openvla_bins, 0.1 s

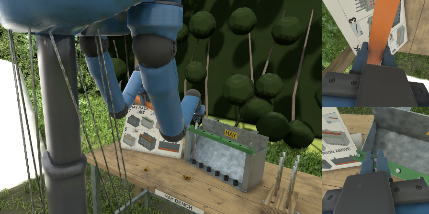R 202 68 1347, 21 53 82, 94 12 -32, 11. L -96 -26 1515, 8 86 51, -75 39 -54, 30. Base. Camera 687, 3 -97 -26

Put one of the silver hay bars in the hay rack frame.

128 134 130 128 128 128 0 128 128 128 128 128 128 0 128 128 128
